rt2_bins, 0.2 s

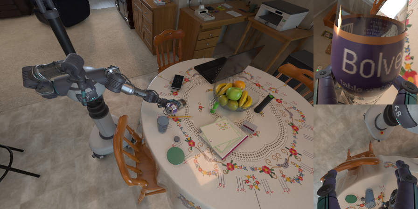R 265 40 267, 0 0 -100, -89 46 0, 83, tips 0 -50 96, 8 49 97, -8 49 97. L 384 452 108, 73 67 -13, 16 -36 -92, 49, tips 0 30 95, 8 -29 97, -8 -31 97. Camera 790 138 764, -56 26 -78, 40 92 2

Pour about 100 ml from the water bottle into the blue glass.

0 128 128 128 128 128 128 0 128 128 128 128 128 128 128 128 128 128 130 130 149 139 134 149 128 128 128 128 128 128 128 128 128
